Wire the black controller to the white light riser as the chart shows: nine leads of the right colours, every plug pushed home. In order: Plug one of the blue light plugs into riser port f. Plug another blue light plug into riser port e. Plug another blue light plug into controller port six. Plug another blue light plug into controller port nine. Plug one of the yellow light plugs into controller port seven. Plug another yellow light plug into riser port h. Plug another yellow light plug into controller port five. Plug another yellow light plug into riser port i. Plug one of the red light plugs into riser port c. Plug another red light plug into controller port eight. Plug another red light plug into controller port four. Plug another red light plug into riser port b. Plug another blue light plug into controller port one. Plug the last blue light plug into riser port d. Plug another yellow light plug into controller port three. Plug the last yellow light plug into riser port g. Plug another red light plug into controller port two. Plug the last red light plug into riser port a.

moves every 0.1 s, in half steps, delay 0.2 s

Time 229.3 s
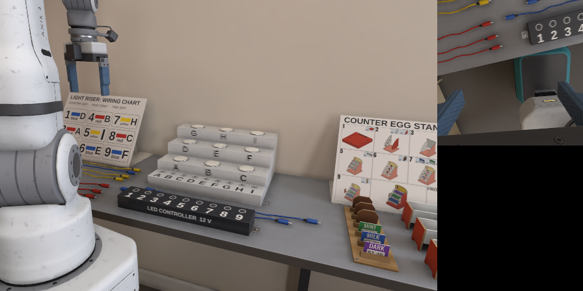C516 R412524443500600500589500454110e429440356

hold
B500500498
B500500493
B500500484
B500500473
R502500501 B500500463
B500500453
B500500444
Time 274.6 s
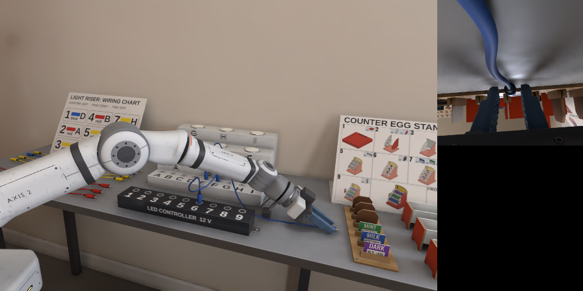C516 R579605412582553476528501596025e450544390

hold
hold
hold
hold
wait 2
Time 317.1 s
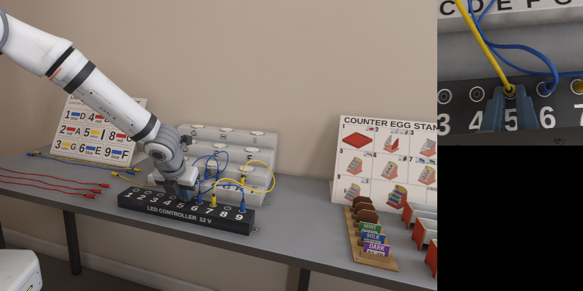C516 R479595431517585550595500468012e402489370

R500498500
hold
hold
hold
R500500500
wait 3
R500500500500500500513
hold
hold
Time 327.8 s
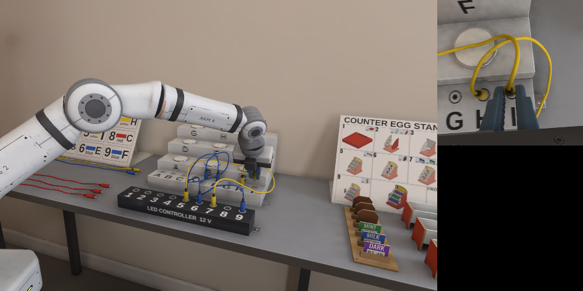C516 R532587456518585550594500467012e438522387

R503518499
R503520499
R500516500
R500514500
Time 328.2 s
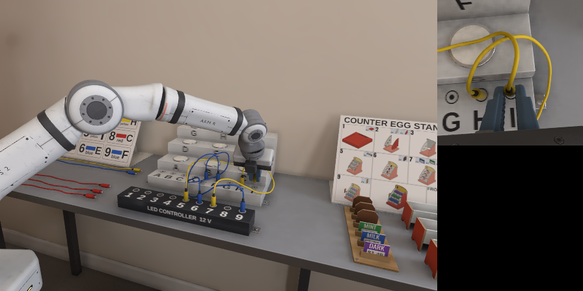C516 R532591456517585550594500467012e439523387

R500516500
R500524500
R500530500
R500530500
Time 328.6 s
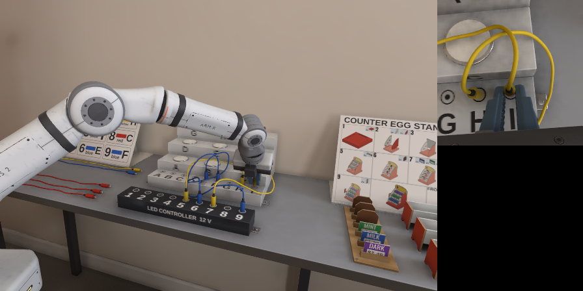C516 R532593456518584551595499467012e439523387

R500524500
R501508498
R501498498
R501496498
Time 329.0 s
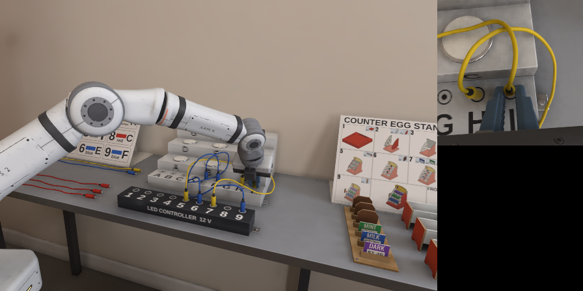C516 R532594456518584551594500467012e440524387

hold
hold
R501496498500500500513
hold
hold
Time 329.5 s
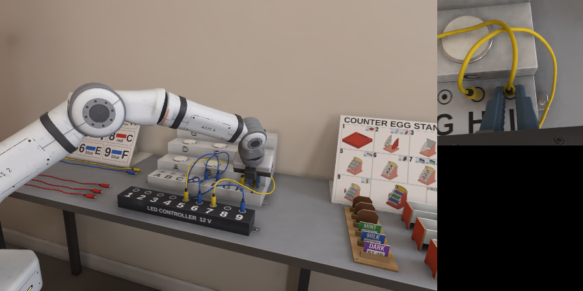C516 R532594456517585550595500467012e440524388

hold
R497496497
R495490491
R494476484
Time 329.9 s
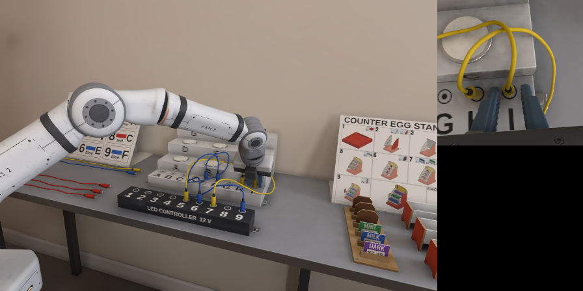C516 R532594456517585550595500467025e440524387

R493456477
R492432479
R493410486
R494400493496498498500
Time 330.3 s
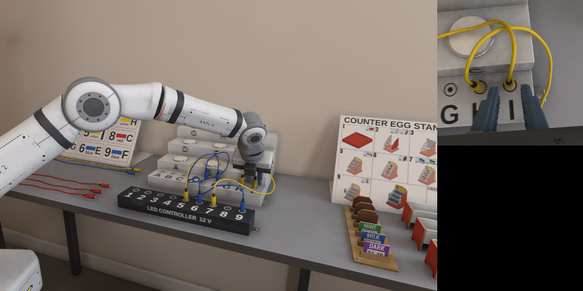C516 R531587452517585550595500467025e437518385

R495398498493496497500
R484410502487490494500
R471432502476482489500
R450454504467476485500
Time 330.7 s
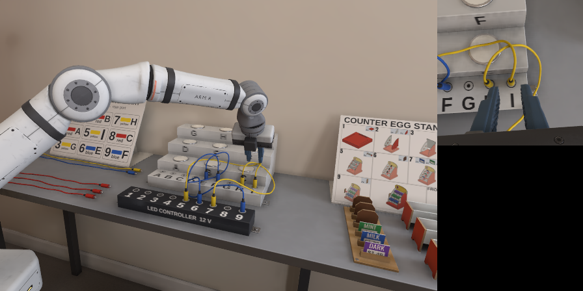C516 R529564451518587546596496471025e434515384

R431470508463472484500
R413480509462470481500
R403490511462470481500
R396496513462472483500
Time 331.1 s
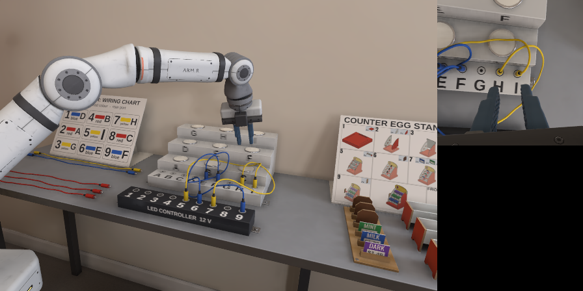C516 R518557452521593529598482490025e423507388

R393502514462472483500
R391508513463472484500
R391510515465474484500
R392512515467476485500
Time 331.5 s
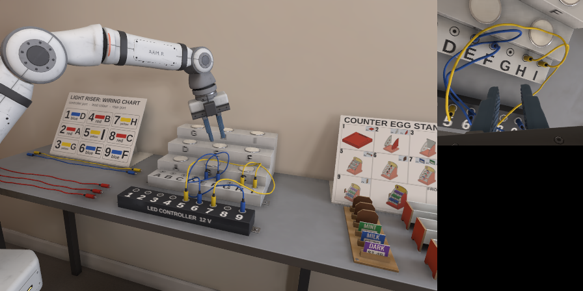C516 R495556455529595508593469518025e405496389

R392516515467476485500
R392518515469476486500
R394520516469476486500
R394524516469478486500
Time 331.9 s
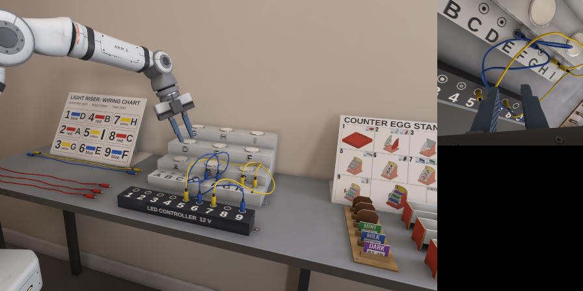C516 R472560458541591492584467543025e391491390

R394526516469478486500
R397530515469476486500
R399532516468476488500
R400536519468478488500
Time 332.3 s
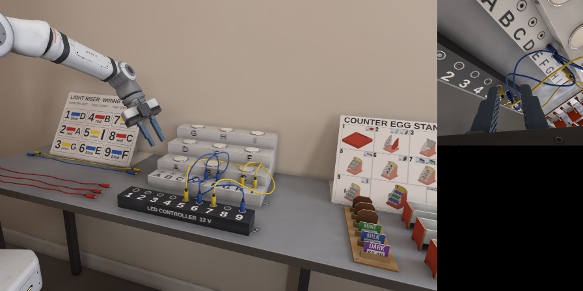C516 R449565462553582480571471564025e381490392

R400540517469478486500
R403544516469476486500
R406550515469476486500
R414558516469476486500
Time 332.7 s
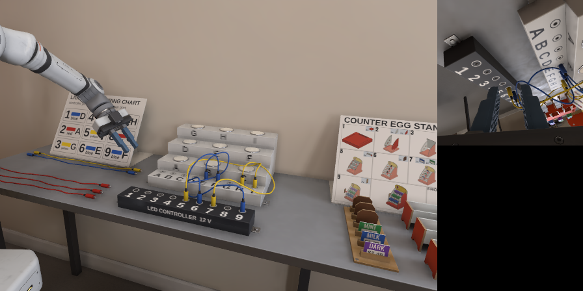C516 R427572465565570472555481581025e372493400

R423564516471478487500
R438566512476482489500
R457564509485488493500
R474554504493494497500
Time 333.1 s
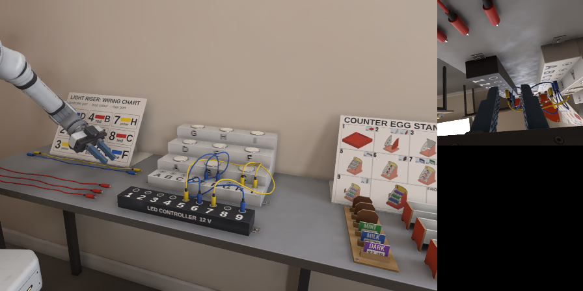C516 R410585469577556470539496592025e363500412

R486540502496498498500
R493522501
R498508499
hold
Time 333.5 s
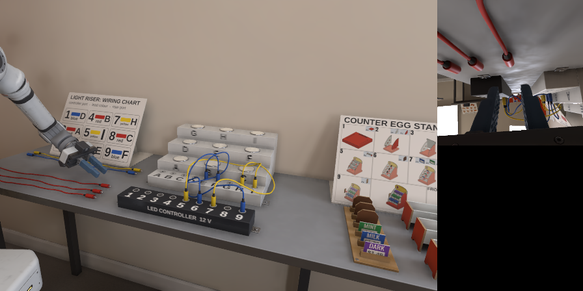C516 R404595470580552470535500594025e361504417

R500500500
hold
hold
R508510497500496500500
R517520497500492500500
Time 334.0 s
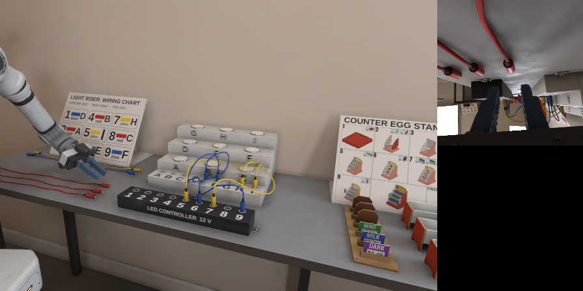C516 R404596470580553470535500594025e361504417

R520530496499490502500
R515534496501490503500
R508530497
R503520499
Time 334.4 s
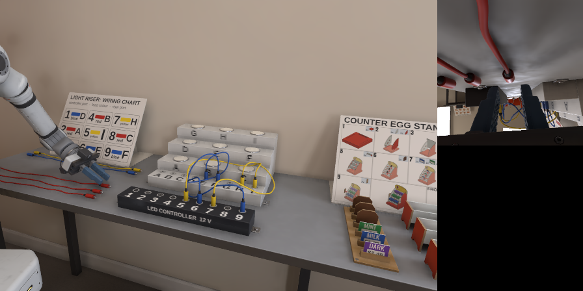C516 R408602469581553475529501596025e362505418

R500510500
hold
R500502500500500500476
hold
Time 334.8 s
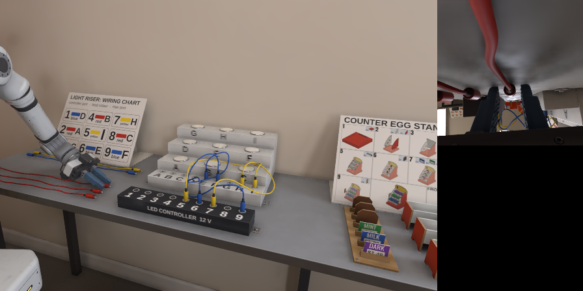C516 R408604469581553476528500596024e362506419

hold
hold
hold
hold
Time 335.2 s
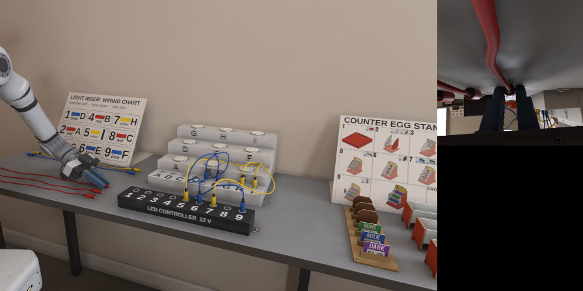C516 R408604469581553476528500596011e362506419

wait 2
R502492501502500501500
R504482500505504502500
R512466497513510506500
R520456494521518512500
R529454489532526517500
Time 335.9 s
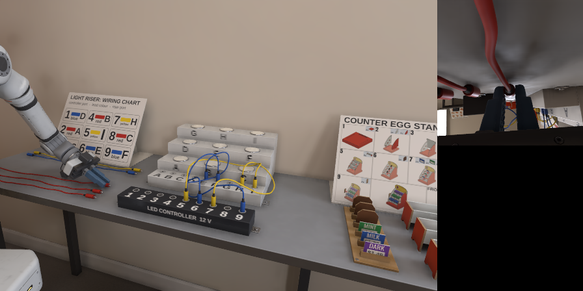C516 R408602469580555476530498595011e363503416

R537458486538530519500
R543460486539532522500
R550462487539532522500
R553462489541532521500
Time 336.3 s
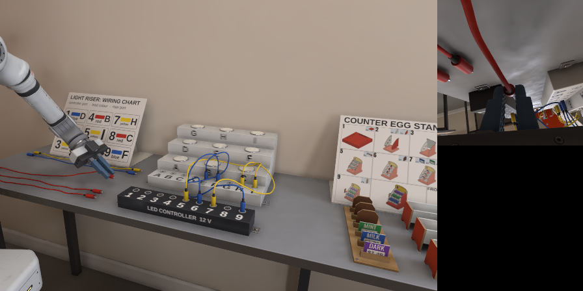C516 R415593466567570476549481585011e370495404

R556464492541532521500
R559464496539532522500
R563466497539532522500
R564468500541532521500
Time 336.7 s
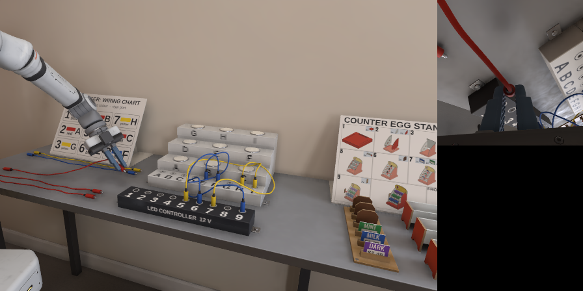C516 R427585464550585486572468562011e377489393

R564472504541534521500
R566474510539534520500
R569478513539532520500
R569482518541532521500
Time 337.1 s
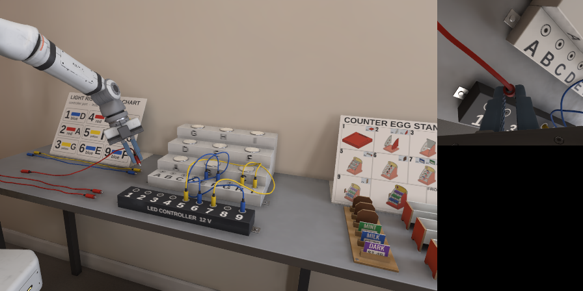C516 R442578465533594504590467527011e383488386

R567488521541532521500
R568496524539532520500
R567502526539532520500
R564514529539530520500
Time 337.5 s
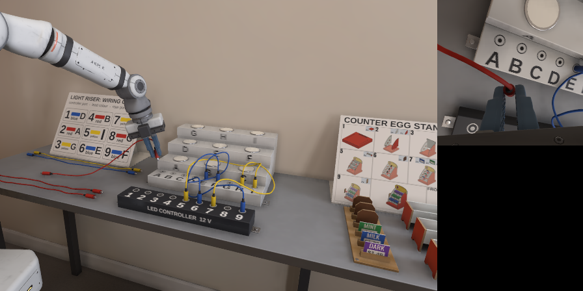C516 R455575468523594524597477500011e390489385

R558526528538528519500
R548540526530524516500
R536550518522518510500
R519544511513510506500
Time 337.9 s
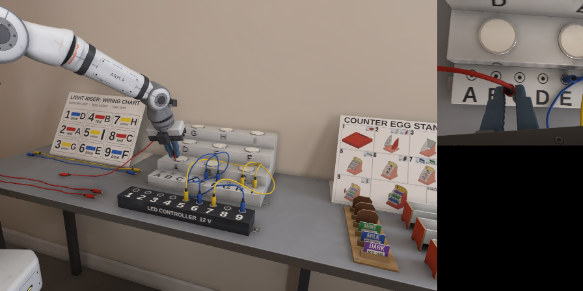C516 R469579474517588545596494474011e399493387

R509530504
R502516501
hold
hold
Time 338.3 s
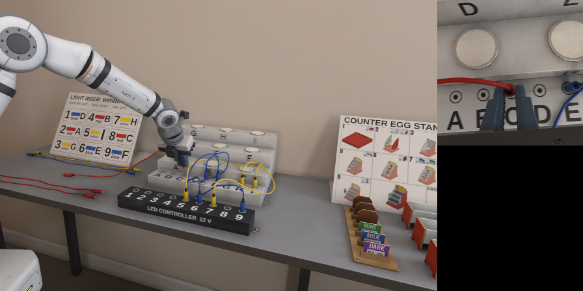C516 R473588476517585550594500467011e403495389

hold
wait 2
R497500501
hold
hold
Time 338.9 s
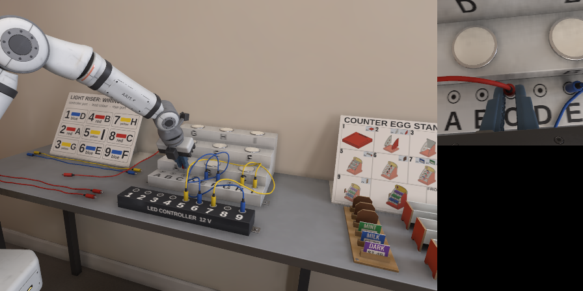C516 R472588476517585550595500467011e403495389

hold
R500508500
R503516499
R503518499
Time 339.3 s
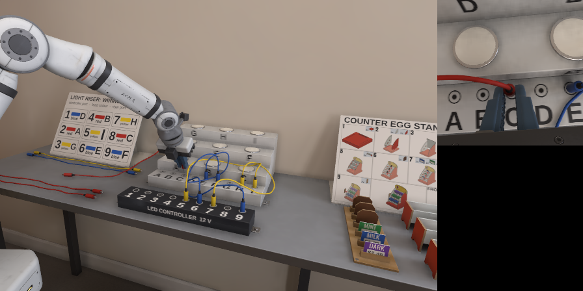C516 R472589476517585550595500467011e403496390

R500514500
R500516500
R500518500
R500522500
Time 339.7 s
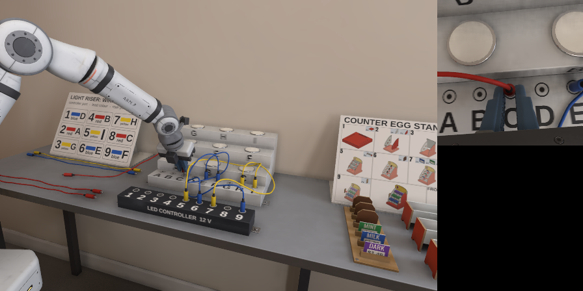C516 R473592476517585550595500467011e404497391

R501528498
R501526498
R501520498
R501506498
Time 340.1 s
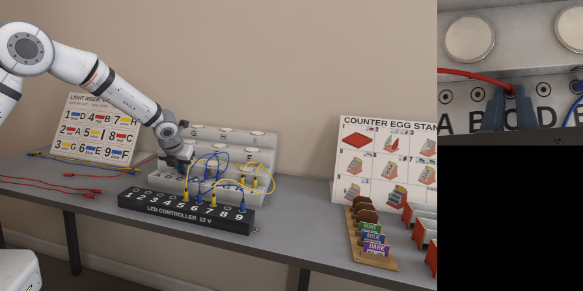C516 R473595477517584552595500467011e405497391

R501498498
R501496498
hold
hold
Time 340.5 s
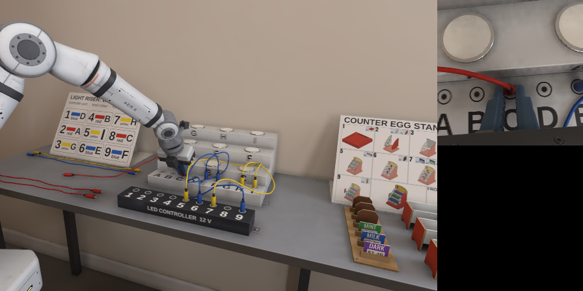C516 R473595477517585550595501467011e405497391

R501496498500500500513
hold
hold
hold
hold
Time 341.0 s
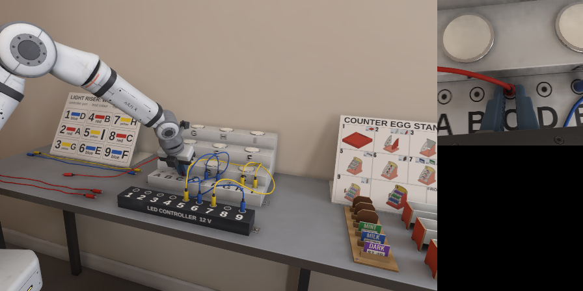C516 R473595476517585551595501468017e405497391

hold
R497496497
R495490491
R494476484
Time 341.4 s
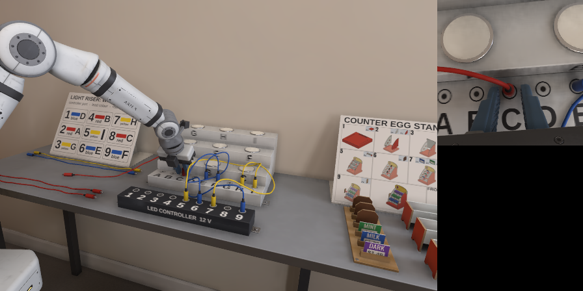C516 R473594476517585550595501468024e405497391

R493456477
R493432477
R494410484
R496400494497502501500
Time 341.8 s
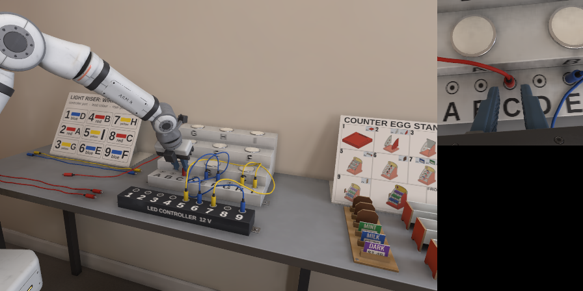C516 R471585472517585551595501468024e401493386

R495398498496504505500
R484414502492510514500
R471438502485516524500
R454464506478522530500
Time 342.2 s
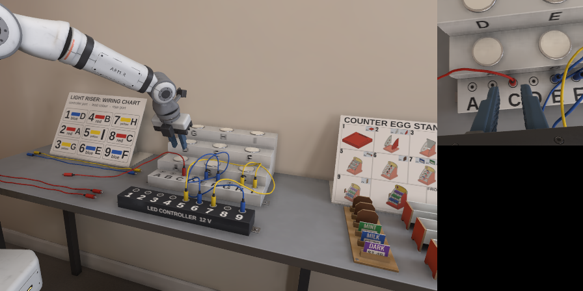C516 R469564471515587547593504464024e395489381

R435486508476526535500
R418504512474526539500
R406516515474526539500
R399524516474526539500
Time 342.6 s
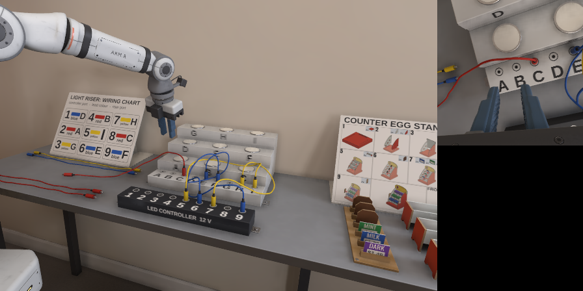C516 R456560473499595530582518446024e395491386

R392530517474526539500
R390536521474526539500
R385538521474526539500
R385540521474526539500
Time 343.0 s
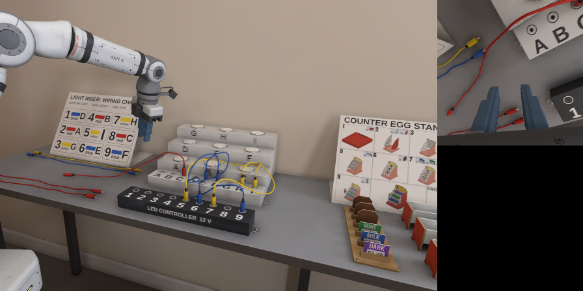C516 R434566477476596514563526427024e394494394

R388542520477526538500
R389544523477526536500
R389546523477524536500
R389548523477524538500
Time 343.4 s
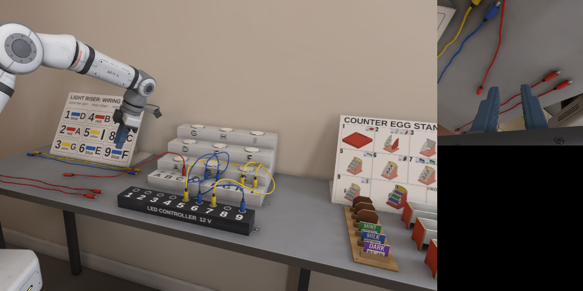C516 R407576482451587503537524410024e393497401

R391548524477526538500
R395548523477526538500
R397548524476528540500
R407550522477526536500
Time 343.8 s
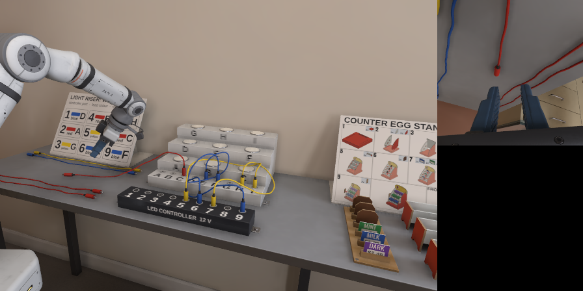C516 R386584486432573499517515403024e391503410

R421548520480522530500
R441540515485518524500
R465530510491512516500
R483518503497506507500
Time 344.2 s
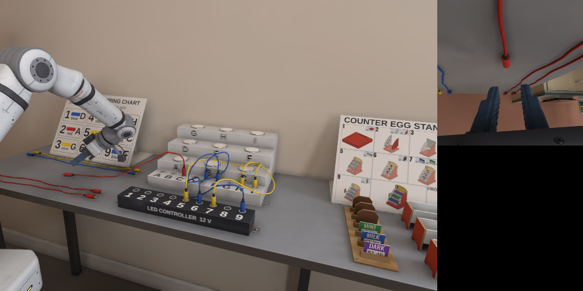C516 R369594490417556502499502400024e390509418

R493506501
hold
R500500500
hold
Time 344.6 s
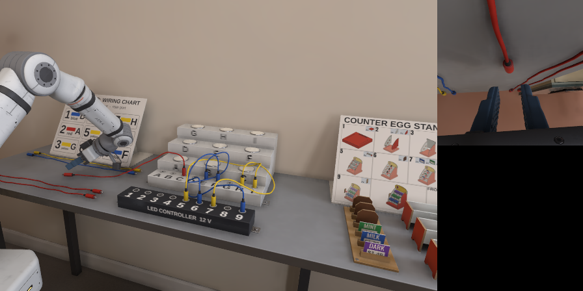C516 R367596491416553503496500400024e390510419

hold
R493510501500498500500
R486520502
R484530502499498502500
R487532501499498502500
R491528500
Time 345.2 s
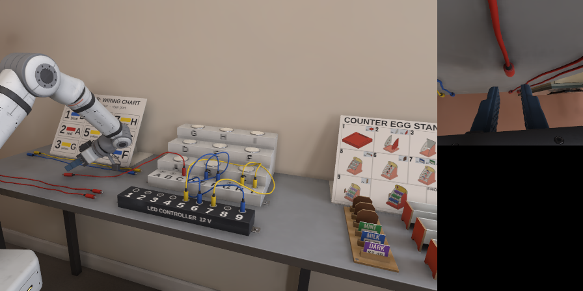C516 R365599491415553502497500400024e389512421

R496522498
hold
R500504500
R500502500500500500476
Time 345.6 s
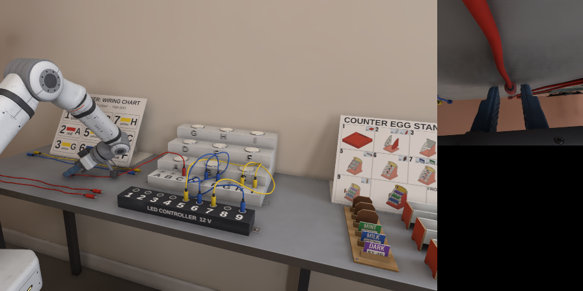C516 R364605491415553501498500400024e390514423

hold
hold
hold
hold
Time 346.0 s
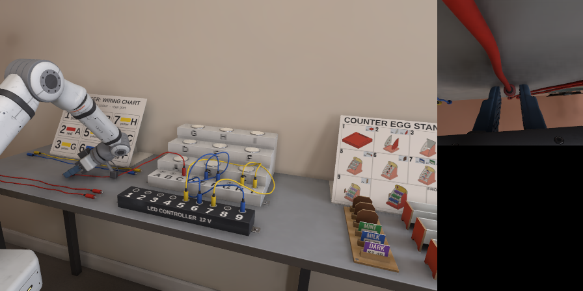C516 R364604491415552501498500400013e390514423

R499502502501500498500
hold
hold
R502490501
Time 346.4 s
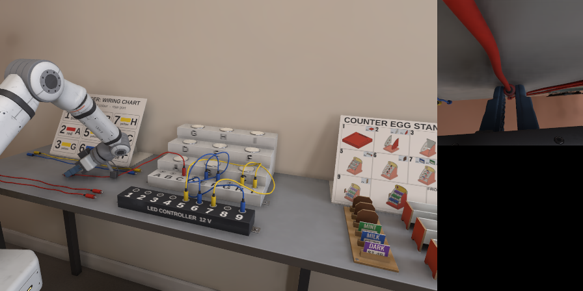C516 R364604491415553501499500400012e390514423

R505474498501500498500
R516446489505496494500
R530424483508492488500
R552416471513486482500
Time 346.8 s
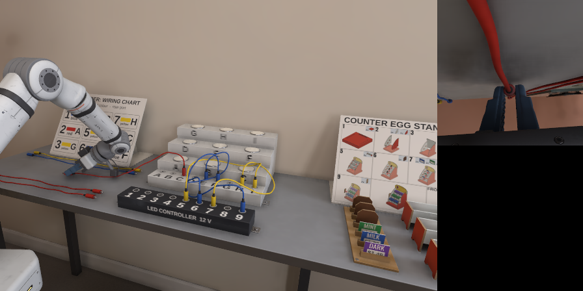C516 R364601491416554501499500400012e389511420

R570422461517482477500
R582430453518482475500
R590438450516482474500
R597446449516480474500
